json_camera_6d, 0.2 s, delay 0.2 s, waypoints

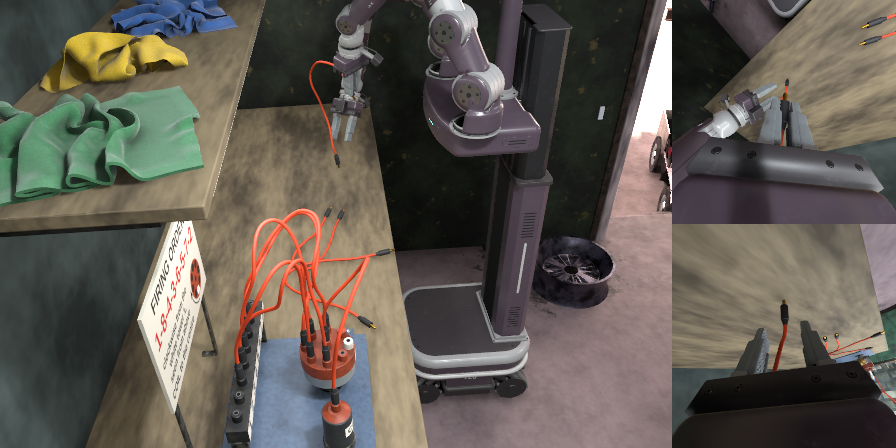R 17 -294 1968, -20 97 10, 83 23 -51, 45. L 46 -399 1727, 3 65 76, -72 55 -43, 13. Base. Camera 1831, -6 -81 -58
{"right": {"position": [0.017, -0.294, 1.968], "rotation": [0.523, 0.019, 0.852, 0.828, 0.226, -0.513], "gripper": 0.045}, "left": {"position": [0.046, -0.399, 1.727], "rotation": [0.693, 0.534, -0.484, -0.720, 0.546, -0.429], "gripper": 0.013}, "base": [0.000, 0.000, 0.000]}

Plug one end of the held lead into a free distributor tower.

{"right": {"position": [0.021, -0.264, 1.980], "rotation": [0.551, -0.011, 0.835, 0.820, 0.191, -0.539], "gripper": 0.034}, "left": {"position": [0.046, -0.400, 1.727], "rotation": [0.691, 0.535, -0.486, -0.722, 0.534, -0.439], "gripper": 0.000}, "base": [0.000, -0.001, 0.000]}
